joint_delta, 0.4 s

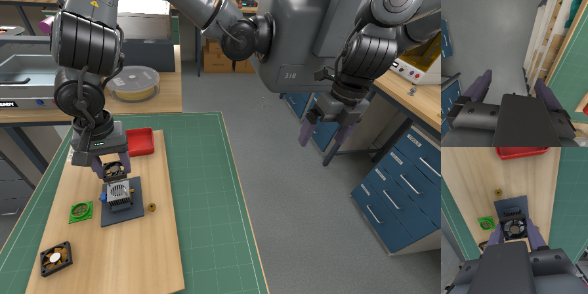R joints 5 126 -29 112 -56 25 -83, 314 -578 113, 0 0 -100, -20 98 0, 49. L joints 134 2 -105 115 -58 34 -152, 315 -58 181, 0 0 -100, 0 -100 0, 94. Torso joints 629. Base. Camera 665 -399 520, -70 15 -70, 15 99 7

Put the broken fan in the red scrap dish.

R673581292621544477459490 B500500500
